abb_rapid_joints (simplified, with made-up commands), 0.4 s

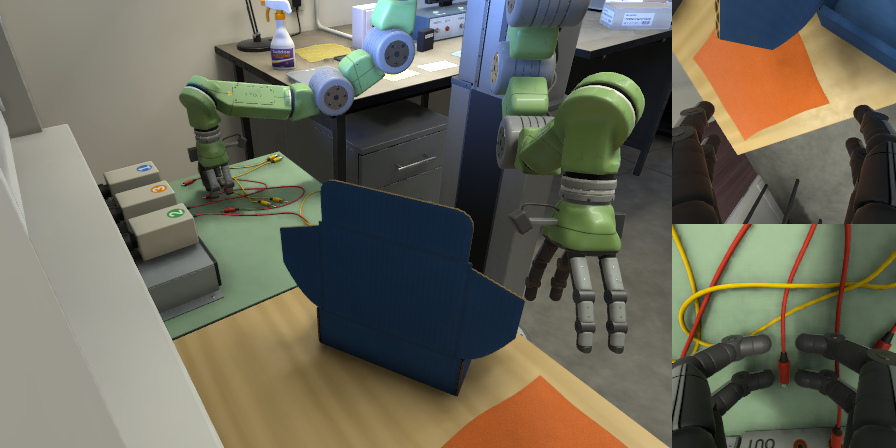R joints 16 4 43 54 135 126 32, 529 -329 10, 0 -1 -100, 5 100 -1, 19, tips 18 -18 130, 18 18 130, -18 17 130, -18 -17 130. L joints 50 -28 73 81 129 136 137, 351 519 172, 22 26 -94, -48 -81 -34, 126, tips 18 74 147, 18 -74 147, -18 -74 147, -18 74 147. Torso joints 668. Base. Camera 838 744 619, -44 -71 -55, -84 54 -2
T_ROB_R: MoveAbsJ [16.2,4.1,43.1,53.8,135.3,125.9,32.4], v10, fine, tool0;
T_ROB_R: g_MoveTo 19.2;
T_ROB_R: Set_thumb [18.3,-17.6,129.9];
T_ROB_R: Set_index [18.4,17.6,129.7];
T_ROB_R: Set_middle [-18.4,16.9,129.7];
T_ROB_R: Set_ring [-18.4,-17.1,129.8];
T_ROB_L: MoveAbsJ [50.0,-27.6,73.3,81.4,128.6,136.5,137.3], v10, fine, tool0;
T_ROB_L: g_MoveTo 126.1;
T_ROB_L: Set_thumb [18.4,74.0,146.6];
T_ROB_L: Set_index [18.4,-74.1,146.5];
T_ROB_L: Set_middle [-18.4,-74.1,146.5];
T_ROB_L: Set_ring [-18.4,74.1,146.5];
Set_torso [667.7];
Set_base [0.0,0.0,0.0];

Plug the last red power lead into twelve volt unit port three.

T_ROB_R: MoveAbsJ [16.2,5.0,40.9,53.6,136.8,123.4,34.7], v30, fine, tool0;
T_ROB_R: g_MoveTo 18.2;
T_ROB_R: Set_thumb [18.3,-17.2,130.9];
T_ROB_R: Set_index [18.4,17.1,130.6];
T_ROB_R: Set_middle [-18.4,16.4,130.6];
T_ROB_R: Set_ring [-18.4,-16.6,130.7];
